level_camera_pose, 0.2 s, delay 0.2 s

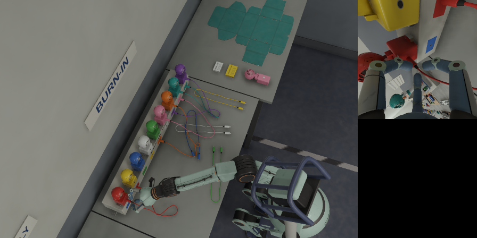R -307 1746 480, -80 60 -9, 49 56 -67, 23, tips 0 -20 132, 17 10 133, -17 10 132. Base. Camera 1868, -4 88 47, 100 4 0
R423937370420560491549556433023t500500500i500500500m500500500 B500500500

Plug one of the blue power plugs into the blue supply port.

R438931377422563494549553431023t500501500m500499500
